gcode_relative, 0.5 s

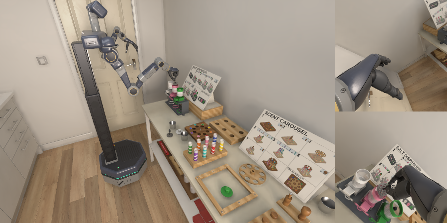R 577 -199 298, 23 6 -97, 94 25 24, 0, tips 15 36 124, 16 58 125, 7 45 63, -10 43 56, -22 41 51. L 352 368 465, 0 0 -100, -100 0 0, 96, tips 15 12 123, 21 -106 124, 4 -106 125, -13 -107 122, -28 -104 102. Base. Camera -32 -1483 803, 33 79 -51, 91 -40 -4

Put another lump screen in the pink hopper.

T1 G91 G1 X-2.3 Y-1.4 Z-9.4 A0.1 B-1.3 C0.0 S0.0
